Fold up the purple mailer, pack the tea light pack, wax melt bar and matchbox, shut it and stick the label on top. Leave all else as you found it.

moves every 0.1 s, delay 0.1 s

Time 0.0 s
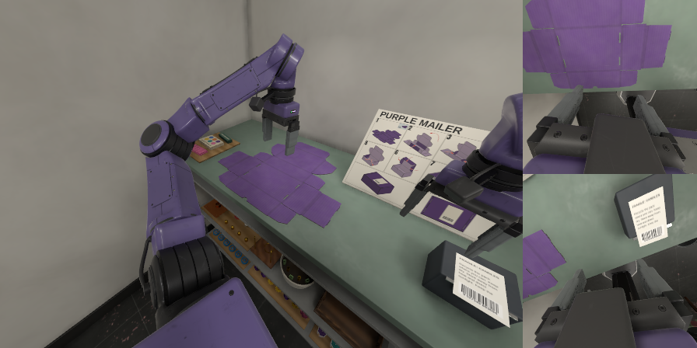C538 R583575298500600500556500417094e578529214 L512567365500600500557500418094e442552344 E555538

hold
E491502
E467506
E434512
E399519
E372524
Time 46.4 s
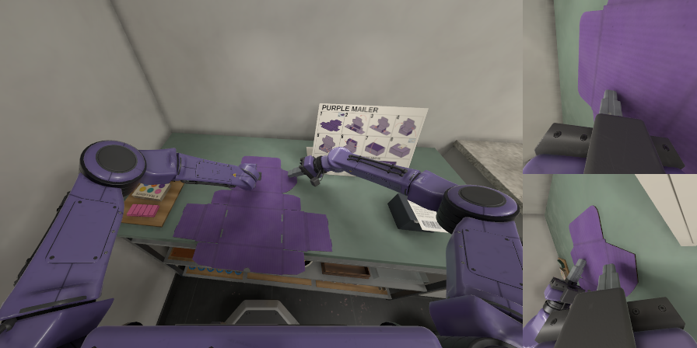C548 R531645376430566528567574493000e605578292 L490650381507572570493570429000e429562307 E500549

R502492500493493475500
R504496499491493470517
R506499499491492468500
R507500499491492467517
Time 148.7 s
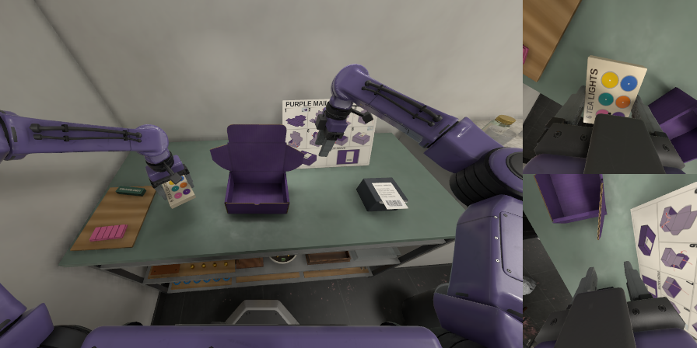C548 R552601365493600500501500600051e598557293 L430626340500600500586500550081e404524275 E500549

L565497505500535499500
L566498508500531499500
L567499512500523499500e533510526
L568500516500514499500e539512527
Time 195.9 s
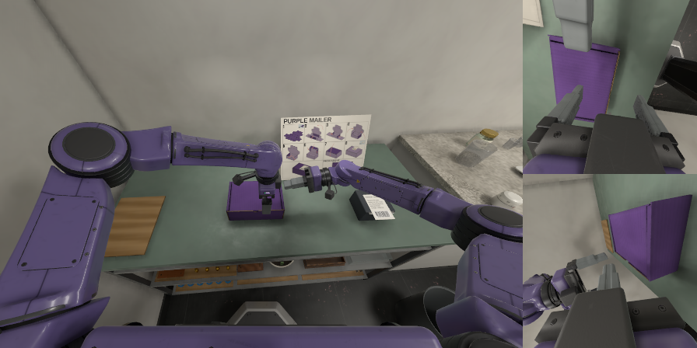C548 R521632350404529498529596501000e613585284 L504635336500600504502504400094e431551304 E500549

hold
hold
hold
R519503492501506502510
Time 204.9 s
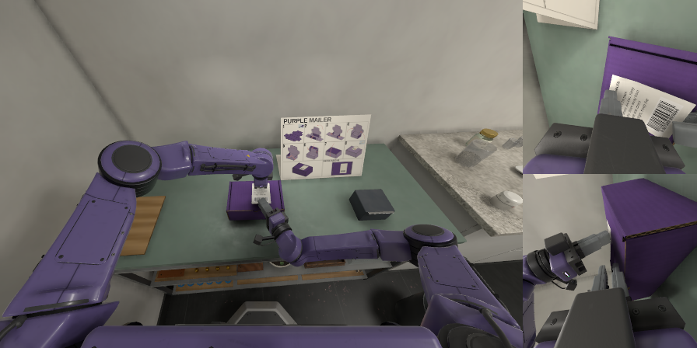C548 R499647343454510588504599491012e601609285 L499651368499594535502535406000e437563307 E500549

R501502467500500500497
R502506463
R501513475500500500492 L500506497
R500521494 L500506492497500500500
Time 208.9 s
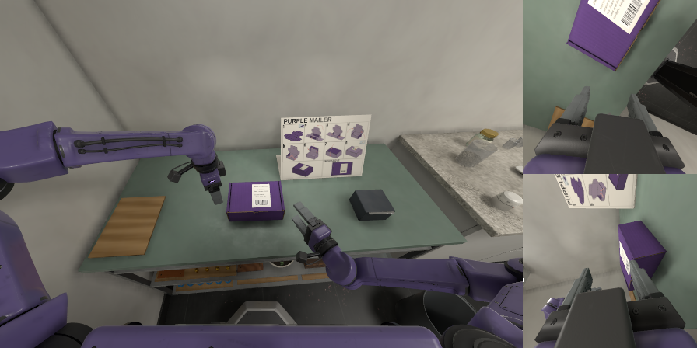C548 R530637326454510588505599491070e626591260 L461622335500600500537500407070e397542286 E500549

hold
hold
hold
hold
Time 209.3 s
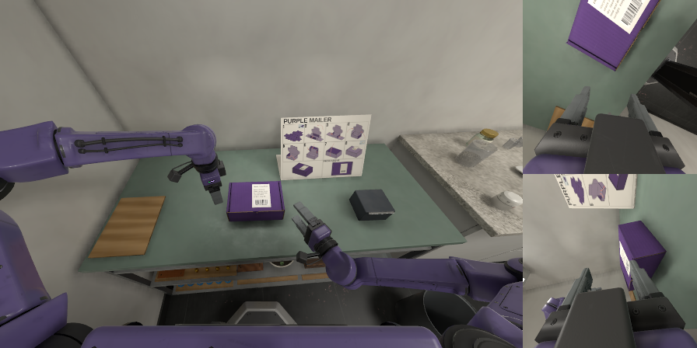C548 R530637326454510588505599491070e627591260 L461622335500600500537500407070e398542286 E500549

hold
hold
hold
hold
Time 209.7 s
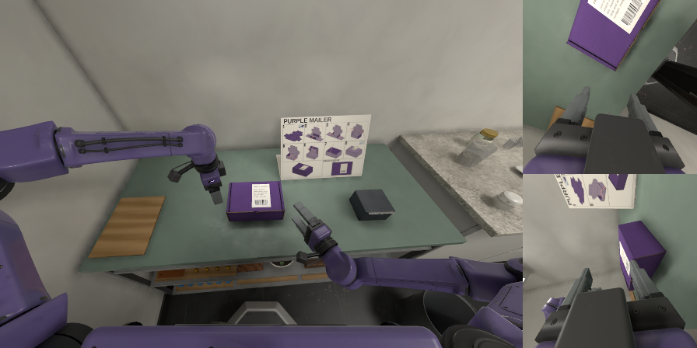C548 R530637326454510588505599491070e626591260 L461622335500600500537500407070e398542286 E500549

done
